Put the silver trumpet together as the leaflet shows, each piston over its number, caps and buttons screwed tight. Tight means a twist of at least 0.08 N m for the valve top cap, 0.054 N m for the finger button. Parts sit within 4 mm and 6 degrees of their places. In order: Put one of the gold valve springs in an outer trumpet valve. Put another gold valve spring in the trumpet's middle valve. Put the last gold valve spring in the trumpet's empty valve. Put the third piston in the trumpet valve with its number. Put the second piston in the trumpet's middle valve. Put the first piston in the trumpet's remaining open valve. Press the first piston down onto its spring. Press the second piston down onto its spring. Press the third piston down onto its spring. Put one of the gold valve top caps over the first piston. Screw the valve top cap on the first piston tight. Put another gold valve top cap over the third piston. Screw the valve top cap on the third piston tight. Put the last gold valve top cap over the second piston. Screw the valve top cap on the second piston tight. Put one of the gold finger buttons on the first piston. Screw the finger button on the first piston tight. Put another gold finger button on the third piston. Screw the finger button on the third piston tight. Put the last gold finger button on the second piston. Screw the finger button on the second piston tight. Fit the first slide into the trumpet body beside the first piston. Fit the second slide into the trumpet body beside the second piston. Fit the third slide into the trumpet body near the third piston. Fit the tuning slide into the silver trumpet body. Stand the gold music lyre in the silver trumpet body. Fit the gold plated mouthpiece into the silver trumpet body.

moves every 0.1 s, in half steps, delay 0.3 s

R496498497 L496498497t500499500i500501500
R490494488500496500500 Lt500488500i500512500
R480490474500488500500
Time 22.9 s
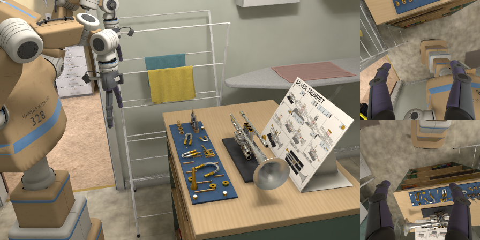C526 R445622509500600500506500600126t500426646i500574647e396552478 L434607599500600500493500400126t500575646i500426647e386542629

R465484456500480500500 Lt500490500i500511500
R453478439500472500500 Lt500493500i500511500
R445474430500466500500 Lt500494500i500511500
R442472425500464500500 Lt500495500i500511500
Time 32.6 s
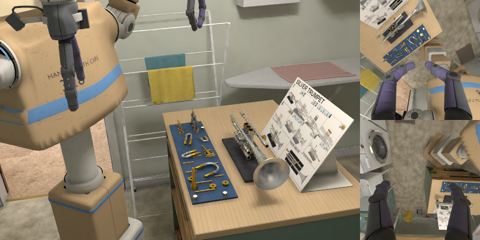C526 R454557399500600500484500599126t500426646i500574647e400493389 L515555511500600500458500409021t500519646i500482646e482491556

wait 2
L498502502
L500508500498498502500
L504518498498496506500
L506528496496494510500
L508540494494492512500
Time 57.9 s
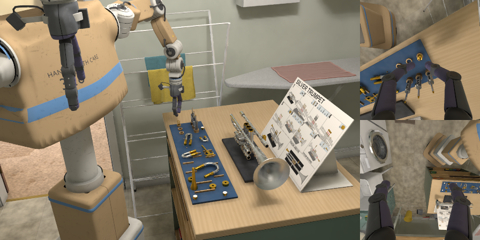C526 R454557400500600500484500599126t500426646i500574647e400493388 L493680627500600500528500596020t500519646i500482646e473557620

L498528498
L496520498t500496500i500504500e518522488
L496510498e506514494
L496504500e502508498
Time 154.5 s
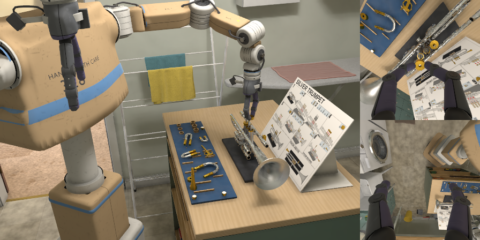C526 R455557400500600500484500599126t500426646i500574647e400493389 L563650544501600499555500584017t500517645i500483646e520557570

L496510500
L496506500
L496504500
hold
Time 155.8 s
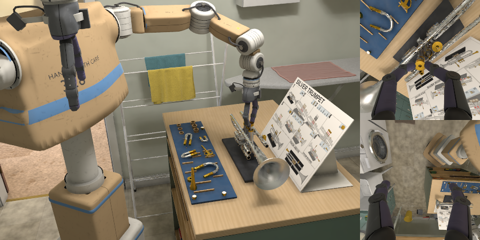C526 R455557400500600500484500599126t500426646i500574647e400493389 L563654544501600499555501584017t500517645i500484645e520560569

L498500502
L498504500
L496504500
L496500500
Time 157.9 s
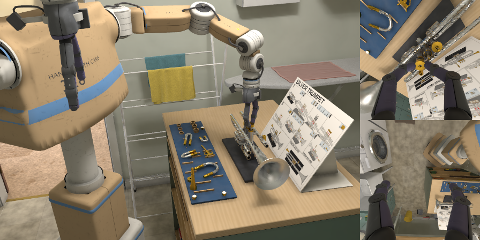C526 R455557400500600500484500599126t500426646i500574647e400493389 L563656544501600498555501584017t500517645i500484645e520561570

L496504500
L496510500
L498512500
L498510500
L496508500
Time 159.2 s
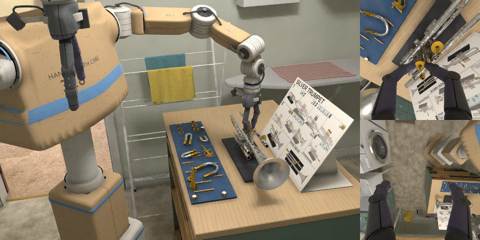C526 R455557400500600500484500599126t500426646i500574647e400493389 L563660545499600500574500567017t500517645i500483645e521562565

Re506500502 L496496498500606498500
L496498498500608500500e500506494
L496496500500602500500t500491497i500513495
L496496500500570500500t500497499i500505499
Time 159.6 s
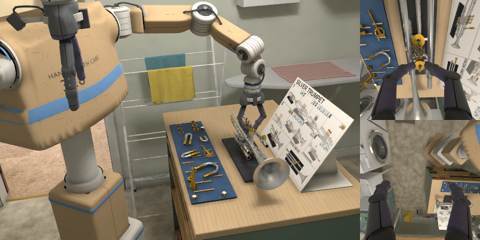C526 R455557400500600500484500599126t500426646i500574647e400493388 L564660545500600500600500494017t500517645i500483645e521561565

L496496498500524500500t500501500i500499500
L496496498500464500500t500503500i500497500
L496498498500418500500
L496498500500398500500
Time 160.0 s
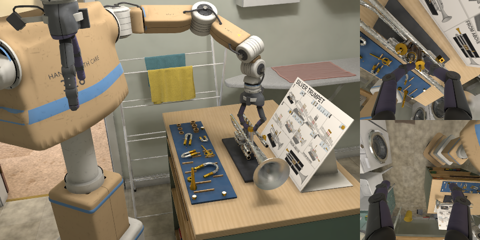C526 R455557400500600500484500599126t500426646i500574647e400493389 L564660545500600500579500439018t500518646i500483646e521560564

L496496502500394500500
L496496502500392500500
L494496500500390500500
L496496498502392500500t500501500i500499500
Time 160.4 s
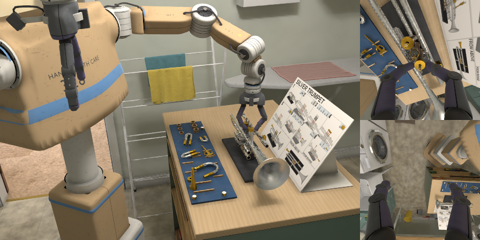C526 R455557400500600500484500599126t500426646i500574647e400493389 L564660544500600500600500492024t500520646i500480646e520564566

L496496498500398500500
L496498500500430500500t500501500
L496498500500462500500t500496501i500503501
L496496500500490500500
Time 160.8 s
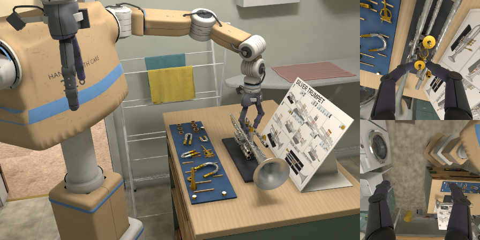C526 R455557400500600500484500599126t500426646i500574647e400493389 L564660544500600500575500566025t500521646i500480646e520567566

L496496500500512500500t500497500i500504501
L496496500500550500500t500495498i500507498
L496496498500586500500t500491496i500514494
L496496498500602500500t500491496i500515494
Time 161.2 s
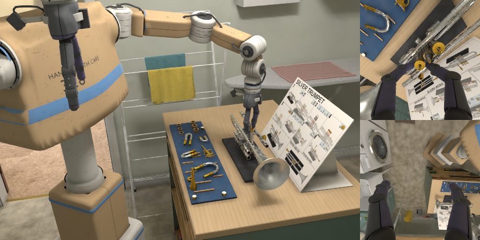C526 R455557400500600500484500599126t500426646i500574647e400493389 L564660545500600500557500582021t500518647i500481647e520568566

L496496500500608500500t500491497i500513495
L496496500500606498500
L496496500500608498500t500491497
L496496500500608500500
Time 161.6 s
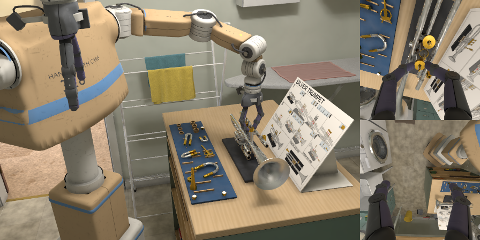C526 R455557400500600500484500599126t500426646i500574647e400493389 L564660544499600500594501533018t500517646i500483646e520565565

L496496500500600500500t500493498i500510497
L496496500500566500500t500498499i500503499
L496496500500522500500t500501500i500499500
L496496500500464500500t500503500i500497500e502502492
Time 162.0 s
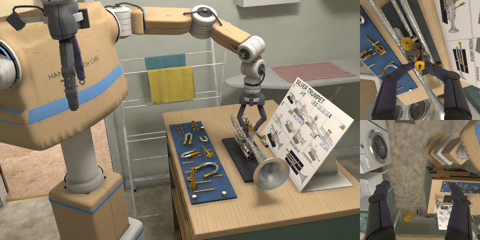C526 R455557400500600500484500599126t500426646i500574647e400493389 L564660544500600500589500455018t500517646i500483646e521562565

L496496500500418500500t500503500i500497500
L496496500500398500500
L496496500500392500500t500502500
L496496500500392500500
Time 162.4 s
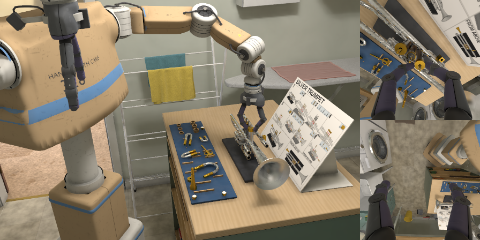C526 R455557400500600500484500599126t500426646i500574647e400493389 L564660544500600500589500455022t500519646i500480646e521562565

L496496500502392500500
L494498500502392500500t500501500
L494498498500398500500
L496496498500426500500
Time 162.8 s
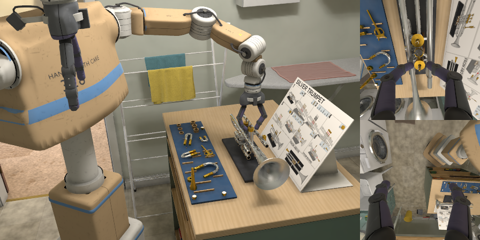C526 R455557400500600500484500599126t500426646i500574647e400493389 L564660545500600500595500532027t500522646i500479646e520566566

L496496500500462500500t500495500i500505500
L496496500500492498500t500493498i500510497
L496496500500512500500t500496500i500504500
L496496500500550500500t500492497i500513495
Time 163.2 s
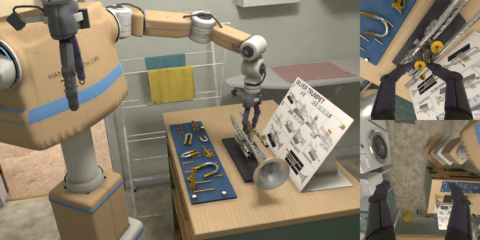C526 R455557400500600500484500599126t500426646i500574647e400493389 L564660545500600500556500583025t500521646i500479646e520568566

L496496498500586500500t500486495i500521491
L496496500500604500500t500486494i500522490
L496496500500610500500i500520492e504480490
L496496500500606500500t500488495i500519492
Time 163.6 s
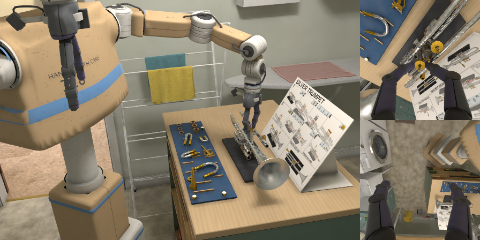C526 R455557400500600500484500599126t500426646i500574647e400493389 L563660544500600500580500560017t500517645i500483646e520567566

L496496500500606500500i500518493
L496496500500604498500t500489496i500517494
L496496500500602498500
L496496500500564500500
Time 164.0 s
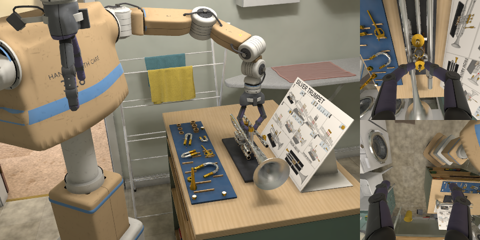C526 R455557400500600500484500599126t500426646i500574647e400493389 L564660544499600500600501493017t500517645i500483646e521563565

L496496500500522500500t500490496i500516494
Lt500491497i500514495
Li500513495
L496496500500500500500t500494498i500509497
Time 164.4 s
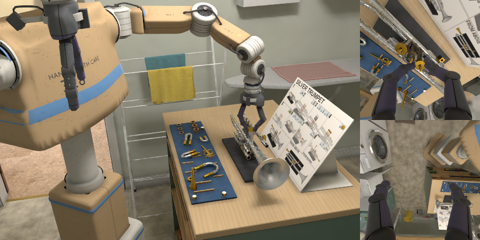C526 R455557400500600500484500599126t500426646i500574647e400493389 L564660544500600500580500440017t500517645i500484646e521561565

L496496500500504500500t500498499i500503499
L496496500500500500500t500501500i500499500
L496496500500462500500t500503500i500497500
L496498500500418500500i500497500
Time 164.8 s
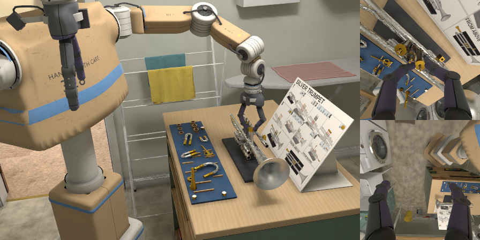C526 R455557400500600500484500599126t500426646i500574647e400493389 L563660545500600500579500439018t500518646i500483646e521561565

L496498500500398500500
L496496500500394500500t500501500i500498500
L496496498500392500500t500501500
L496496498500392500500t500501500
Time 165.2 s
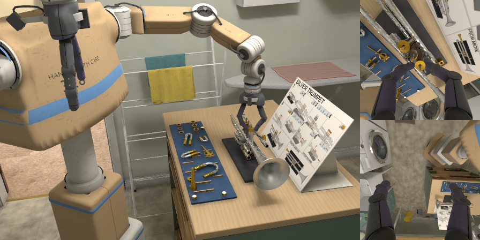C526 R455557400500600500484500599126t500426646i500574647e400493389 L563660545500600500596500473024t500521646i500480646e520564565

L496496500500392500500i500499500
L496498500500400500500t500501500
L496498500500428500500
L496496500500462500500t500496500i500504500
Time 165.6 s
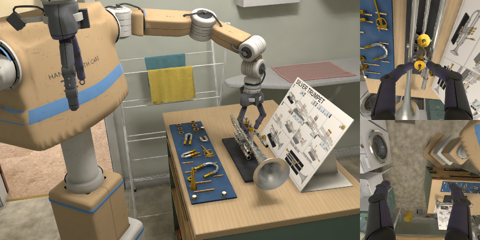C526 R455557400500600500484500599126t500426646i500574647e400493389 L564660544500600500586500551026t500522646i500479646e520567566

L496496498500490500500
L494496498500512500500t500496500i500504500
L494496500500550500500t500494498i500509497
L496496500500586500500t500488495i500518493e502484490
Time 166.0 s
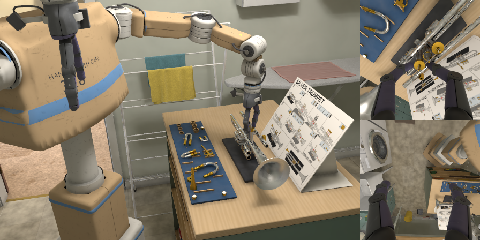C526 R455557400500600500484500599126t500426646i500574647e400493389 L564660545500600500555500583024t500520646i500480646e520569566

L498496500500604498500t500485493i500522490
L496496498500606498500t500487495i500520492
L496496498500608500500
L496496498500606500500
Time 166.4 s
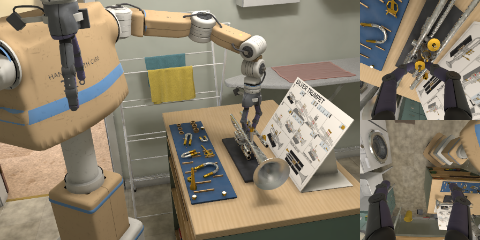C526 R455557400500600500484500599126t500426646i500574647e400493389 L564660545500600500591500542017t500517645i500483646e520566566

L496496500500606498500i500519492
L496494500500600498500t500491497i500514495
L496496500500570500500t500497499i500505499
L496496498500522500500t500501500i500499500
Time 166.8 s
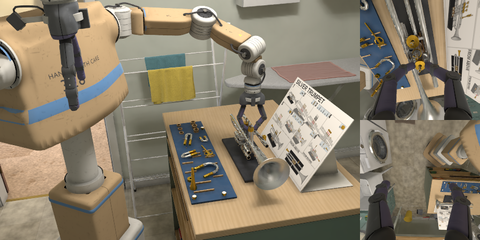C526 R455557400500600500484500599126t500426646i500574647e400493389 L563660544500600500597500474017t500517645i500484646e520563565

L496496500500464500500t500503500i500497500
L496496500500418500500
L496496500500396500500
L496496500502392500500i500499500
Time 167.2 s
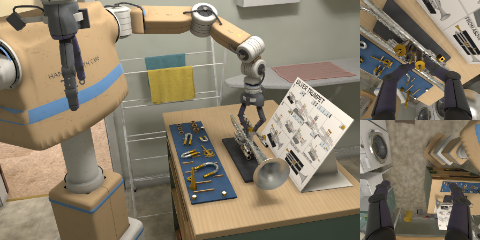C526 R455557400500600500484500599126t500426646i500574647e400493389 L564660544500600500581500441020t500519646i500482646e521562565

L496496500502392500500
L496498498500392500500
L496498500500394500500t500501500i500499500e498510494
L494496500500398500500
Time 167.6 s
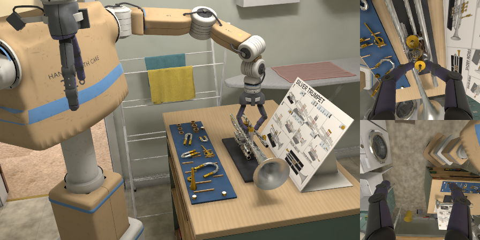C526 R455557400500600500484500599126t500426646i500574647e400493389 L564660545500600500597500524024t500521645i500480646e520566566

L496496498500430500500i500499500
L496498500500462500500t500496500i500504500
L496496500500488500500
L496496500500512500500t500501500i500501500
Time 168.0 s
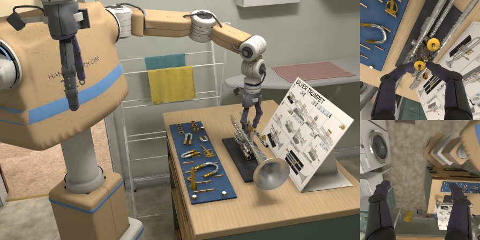C526 R455557400500600500484500599126t500426646i500574647e400493389 L564660545500600500564500577026t500521645i500479646e520568566

L496496498500552500500t500495498i500509497
L496496498500586500500t500487495i500520492
L496496500500602498500t500481492i500529486
L496496500500608498500i500527487
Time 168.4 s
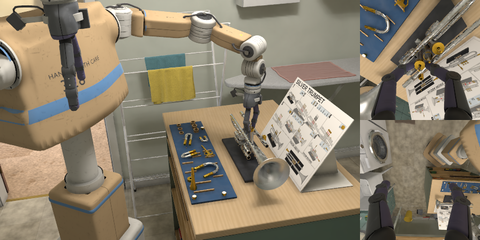C526 R455557400500600500484500599126t500426646i500574647e400493389 L564660545499600500563500578022t500519645i500481646e520567566

L496496500500608500500i500526488
L496496500500608500500t500484494i500524489
L496496500500608500500t500485494i500522490
L496494500500600500500t500486495i500521491
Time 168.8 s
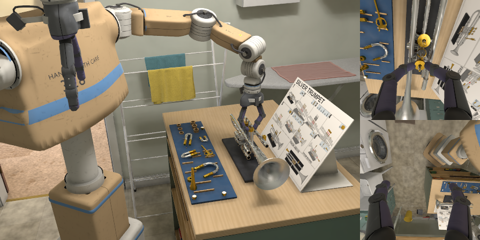C526 R455557400500600500484500599126t500426646i500574647e400493389 L563660544500600500599500514017t500517645i500484646e520565565

L496496500500564500500t500487495i500520492
L496496500500524498500i500519492
Lt500488495i500518493
L496496500500500500500i500517493
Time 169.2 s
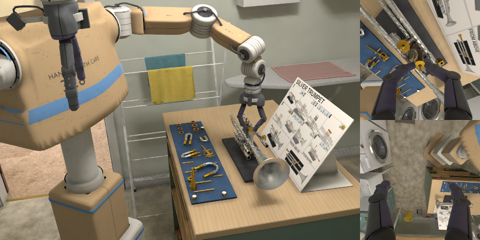C526 R455557400500600500484500599126t500426646i500574647e400493389 L563660544499600500583501444017t500517645i500484646e521562565

Lt500489496
Li500516494
Lt500492497i500512496
L496496500500504500500t500497499i500504499
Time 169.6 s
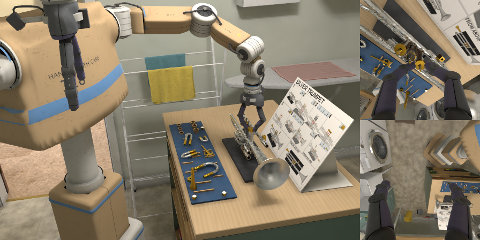C526 R455557400500600500484500599126t500426646i500574647e400493389 L563660544500600500580500440017t500517645i500484646e521562565

L496496500500500500500t500501500i500499500
L496496500500462500500t500503500i500497500
L496496500500418500500
L496496500500398500500e500510496
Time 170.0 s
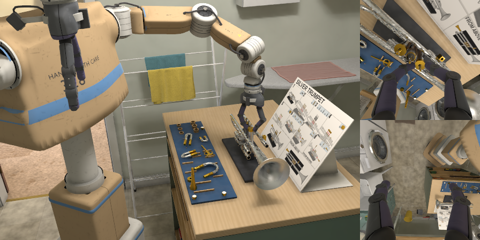C526 R455557400500600500484500599126t500426646i500574647e400493389 L563660544500600500579500439020t500518646i500482646e521562565

L496498500500394500500t500501500i500498500
L496496500500392500500
L496496500500392500500t500501500
L496496498502394500500i500499500
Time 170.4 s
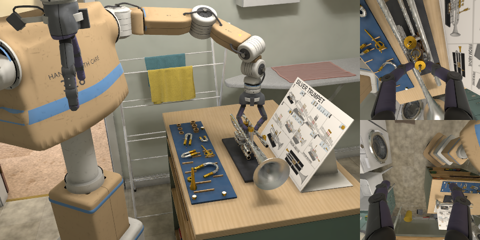C526 R455557400500600500484500599126t500426646i500574647e400493389 L563660545500600500600500503024t500521645i500480646e520564565

L496496498502400500500
L496498498500430500500
L496498500500464500500t500496500i500504500
L496496500500490500500
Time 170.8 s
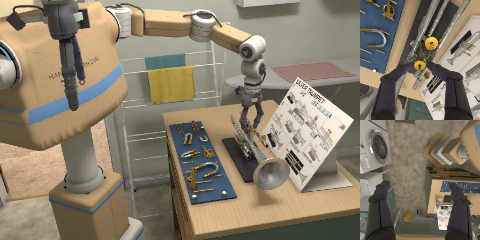C526 R455557400500600500484500599126t500426646i500574647e400493389 L564660544500600500563500578027t500522646i500479646e520567566

L496496500500512500500i500504500
L496496500500550500500t500495498i500509497
L496496498500586498500t500489495i500519492
L496496500500604498500t500484493i500525488
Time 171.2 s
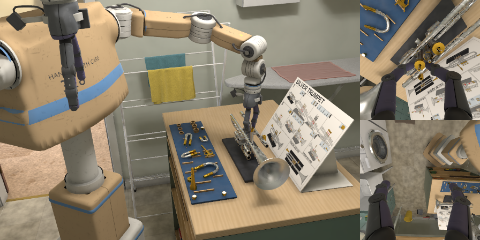C526 R455557400500600500484500599126t500426646i500574647e400493389 L564660545499600500563500578021t500518646i500481647e520568566

L496496500500606500500t500485494i500523490
L496496500500606500500t500485494i500523490
L496494500500608500500i500524490
L496494500500606500500i500523490e504480488
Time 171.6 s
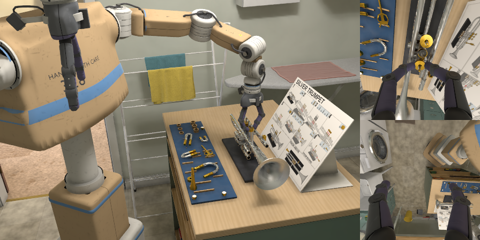C526 R455557400500600500484500599126t500426646i500574647e400493389 L564660544500600500599500513017t500517645i500483645e520566566

L496496500500598500500t500489496i500517493
L496496500500566500500t500496499i500506498
L496496500500524498500t500501500i500499500
L496496500500466498500t500502500i500497500
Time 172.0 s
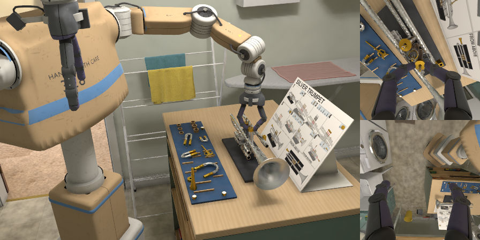C526 R455557400500600500484500599126t500426646i500574647e400493389 L563660544499600500582501443017t500517645i500484646e521562564

L496496500500418500500
L496496500500396500500
L496496500500394500500
L496498500500394500500
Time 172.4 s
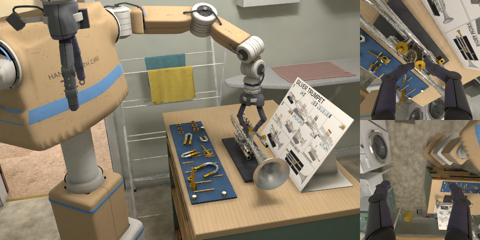C526 R455557400500600500484500599126t500426646i500574647e400493389 L564660544500600500593500464022t500519645i500481646e521563565

L496498500500394500500
L496496498500394500500t500501500
L496496500500400500500i500499500
L496496500500430500500
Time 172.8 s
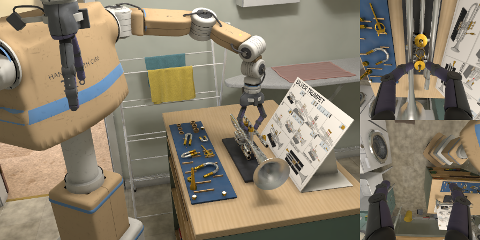C526 R455557400500600500484500599126t500426646i500574647e400493389 L564660545500600500591500542023t500520645i500480646e520566566

L496496500500462500500t500497501i500503501
L496498498500490500500t500494498i500510497
L494498498500512500500t500497500i500503500
L494496500500550500500t500495498i500508497
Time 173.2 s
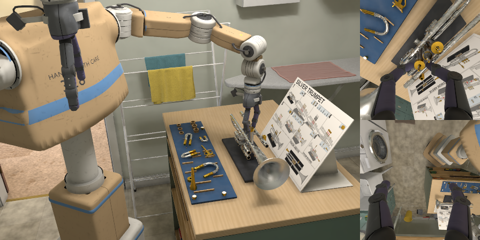C526 R455557400500600500484500599126t500426646i500574647e400493389 L564660545500600500556500583023t500520646i500480646e520569566

L496496500500586500500t500489496i500516494
L496496500500606500500t500483493i500523489e502482490
L496496500500608498500t500485494i500522490
L496496500500606498500t500485494
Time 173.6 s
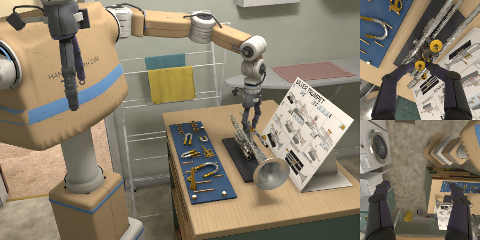C526 R455557400500600500484500599126t500426646i500574647e400493389 L564660544499600500581501559018t500517645i500483646e520568566

L496496500500606500500i500521491
L496496500500606500500i500520492
L496496500500598500500t500486494
L496496500500562500500t500487495
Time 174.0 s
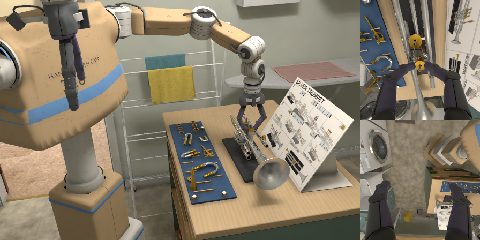C526 R455557400500600500484500599126t500426646i500574647e400493389 L564661544500600500598500483017t500517645i500484645e520564565

Li500519492
hold
Li500518493
Lt500491496i500514495
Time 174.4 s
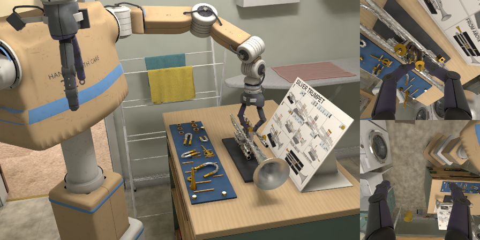C526 R455557400500600500484500599126t500426646i500574647e400493389 L564660544500600500580500440017t500517645i500483645e521562565

L496496500500504500500t500497499i500505499
L496496500500500500500t500501500i500499500
L496496500500462498500t500503500i500497500
L496496500500418498500
L496496500500398500500
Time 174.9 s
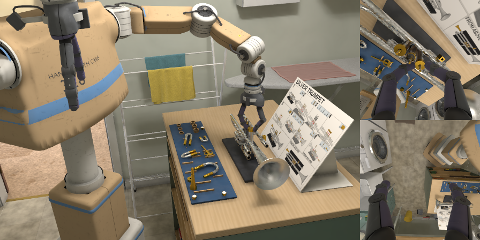C526 R455557400500600500484500599126t500426646i500574647e400493389 L564660544499600500579500439019t500518645i500482646e521562565

L496496500500394502500
L496496498500394500500
L496498498500394500500
L496498500500392500500t500501500i500499500
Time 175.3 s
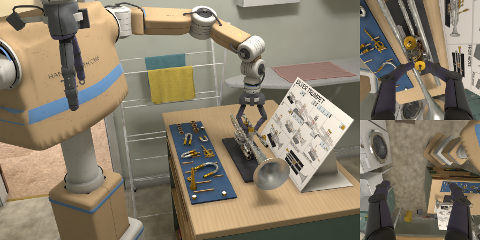C526 R455557400500600500484500599126t500426646i500574647e400493389 L564660545500600500599500513024t500520645i500480646e520565566

L496496498500400500500e500508492
L496496500500430500500
L496496498500462500500t500497501i500503501
L494496500500488500500
